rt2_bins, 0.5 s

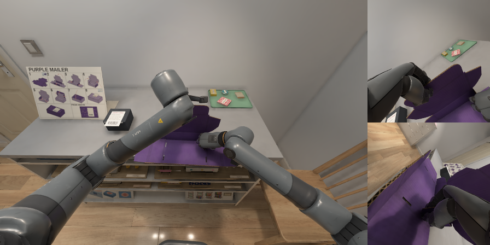R 542 -76 872, 43 4 -90, 10 99 9, 0, tips 17 38 123, 24 52 125, 6 53 123, -13 52 121. L 562 31 1089, 15 -4 -99, -99 2 -15, 0, tips 18 -46 120, 25 -60 124, 6 -60 124, -14 -60 123. Base. Camera 129 4 1450, 70 4 -71, 5 -100 0

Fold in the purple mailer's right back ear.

0 128 128 118 128 128 128 255 128 128 128 128 128 128 128 128 128 128 128 128 128 128 128 128 128 128 254 128 128 128 128 128 128 128 128 128 128 128 128 128 128 128
